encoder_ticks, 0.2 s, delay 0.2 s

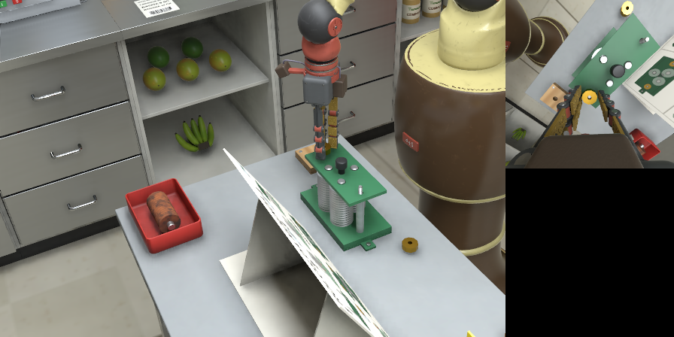R joints -13 5 34 99 0 41 -119, 521 114 142, 0 0 -100, 74 67 0, 35. Torso joints 260. Base. Camera 1118 1111 968, -32 -73 -60, -89 45 -9
1902,2104,2434,3179,2052,2518,691,35,260,0,0,2048

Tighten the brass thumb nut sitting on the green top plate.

1902,2103,2434,3180,2052,2518,682,20,260,0,0,2048
